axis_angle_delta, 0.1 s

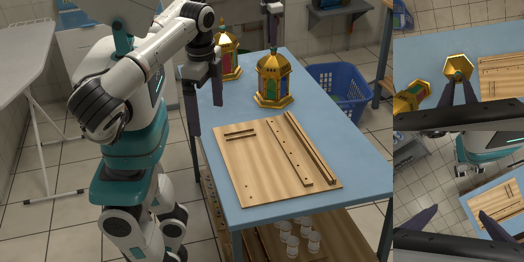R 319 -221 403, 0 0 -100, 32 95 0, 128. L 504 493 277, 1 0 -100, 29 -96 0, 22. Base. Camera 453 -1087 982, -15 80 -58, 99 11 -10

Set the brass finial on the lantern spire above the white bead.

right position: 0.1 0.0 0.0; rotation: -0.79 0.62 0.04 0.1
left position: -0.1 0.3 -0.5; rotation: 0.00 0.02 -1.00 25.5; gripper: 1.8
base: 0.0 0.0 0.0
